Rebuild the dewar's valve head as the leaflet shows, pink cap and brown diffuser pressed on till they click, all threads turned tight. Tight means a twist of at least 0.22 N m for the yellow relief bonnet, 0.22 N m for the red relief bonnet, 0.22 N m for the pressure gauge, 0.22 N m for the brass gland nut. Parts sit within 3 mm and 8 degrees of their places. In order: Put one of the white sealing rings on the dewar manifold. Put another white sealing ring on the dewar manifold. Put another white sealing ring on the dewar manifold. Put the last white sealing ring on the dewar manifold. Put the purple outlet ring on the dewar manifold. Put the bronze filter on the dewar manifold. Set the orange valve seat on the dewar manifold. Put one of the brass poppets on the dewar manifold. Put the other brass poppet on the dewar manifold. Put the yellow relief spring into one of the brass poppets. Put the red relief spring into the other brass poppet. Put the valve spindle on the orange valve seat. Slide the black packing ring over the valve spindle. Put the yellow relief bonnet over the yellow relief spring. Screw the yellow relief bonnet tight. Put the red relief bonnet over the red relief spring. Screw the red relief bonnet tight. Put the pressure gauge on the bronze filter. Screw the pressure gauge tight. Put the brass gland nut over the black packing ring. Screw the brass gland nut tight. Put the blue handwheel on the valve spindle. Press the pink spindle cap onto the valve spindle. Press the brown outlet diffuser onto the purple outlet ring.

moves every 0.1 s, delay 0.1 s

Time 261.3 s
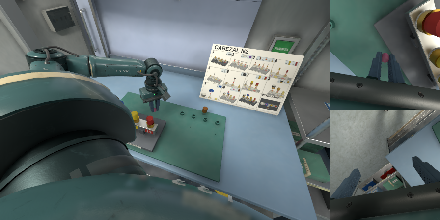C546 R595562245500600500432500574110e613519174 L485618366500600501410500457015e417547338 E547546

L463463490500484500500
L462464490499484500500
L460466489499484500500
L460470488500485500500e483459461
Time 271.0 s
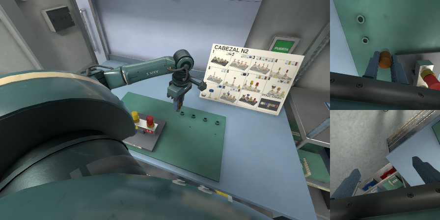C546 R595562245500600500432500574110e613519174 L511610361500600501437501423024e439566344 E547546

L452479482
L451481482
L450484482
L450489482
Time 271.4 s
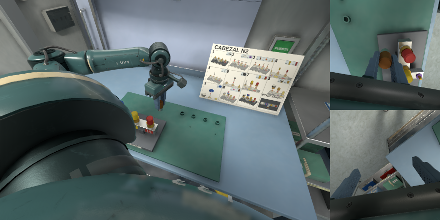C546 R595562245500600500432500574110e613519174 L491602354499600501437500423024e418547338 E547546

L449493481500500499500
L449498481
L449502482e485451454
L454508484
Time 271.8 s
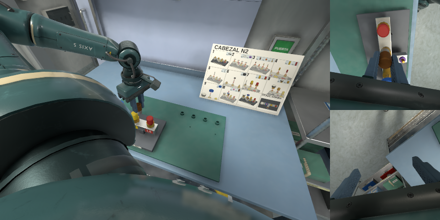C546 R595562245500600500432500574110e613519174 L470599346500600501437501423024e406513321 E547546

L464516487
L476519491
L487517495
L494511498
